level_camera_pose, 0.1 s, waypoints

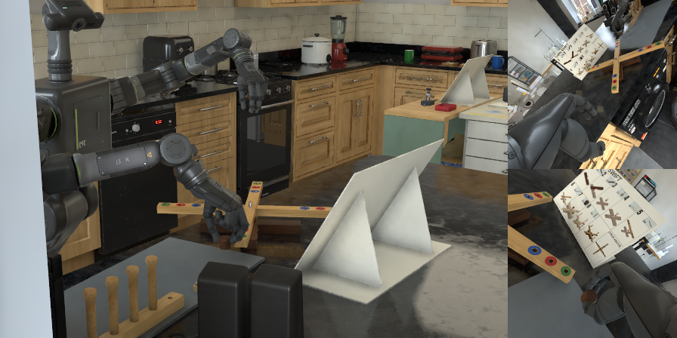R -60 537 1460, 1 100 0, 99 -1 -11, 20, tips 16 30 124, 23 64 125, 6 66 125, -10 41 59, -21 40 53. L -13 375 2185, 0 100 -1, -49 1 87, 49, tips 15 -15 124, 24 -79 125, 7 -79 126, -10 -40 66, -21 -39 59. Camera 625, 0 25 97, 100 -1 0
R485634615501600500599499489020t500500500i500500500m500500500r500500500l500500500 L497594796500600499451501587049t500500500i500500500m500500500r500500500l500500500

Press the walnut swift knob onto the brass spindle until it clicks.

R490627637500600500599500490006t501520493i499490497m500488495r500500499l500500499 L497594796500600499451501587051t500501500i500499500
